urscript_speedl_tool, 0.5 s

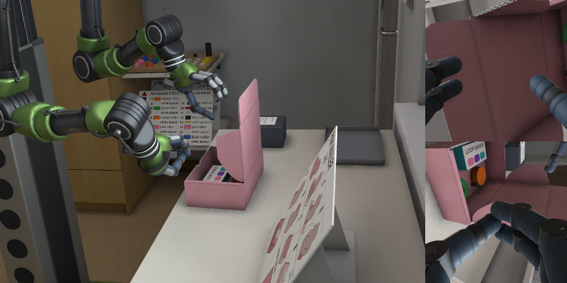R -110 473 1141, 41 40 82, 11 -91 39, 0, tips 0 -4 144, 12 4 147, -12 5 146. L -25 410 1317, 67 59 -45, -43 80 41, 62, tips 0 40 146, 12 -39 147, -12 -39 147. Base. Camera 1390, -3 36 93, 100 8 0

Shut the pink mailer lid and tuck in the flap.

speedl(in_tool([0.000, 0.000, 0.000, 0.00, 0.00, 0.00]), a=5) # right
rq_move(255) # right
set_thumb([0.000, 0.000, 0.000]) # right
set_index([0.000, 0.000, 0.000]) # right
set_middle([0.000, 0.000, 0.000]) # right
speedl(in_tool([-0.018, -0.084, 0.053, 0.43, -0.40, -0.33]), a=5) # left
rq_move(129) # left
set_thumb([0.000, 0.000, 0.000]) # left
set_index([0.000, 0.000, 0.000]) # left
set_middle([0.000, 0.000, 0.000]) # left
set_base([0.000, 0.000, 0.000])
